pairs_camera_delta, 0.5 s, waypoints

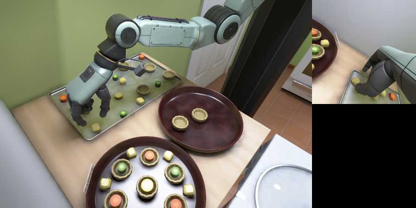R -188 39 562, -9 71 70, -78 38 -50, 25, tips 19 25 149, 20 86 150, 8 52 89, -13 49 80. Base. Camera 511, 7 -70 -71

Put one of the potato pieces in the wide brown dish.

position x=-3 y=+28 z=+27 rotation rx=-0.1 ry=+0.0 rz=+0.3 grip=-3 thumb thumb_x=+0 thumb_y=+3 thumb_z=+0 index index_x=+0 index_y=-3 index_z=+0 middle middle_x=+0 middle_y=+0 middle_z=+0 ring ring_x=+0 ring_y=+0 ring_z=+0 | base forward=+0 left=+0 turn_left=+0.0
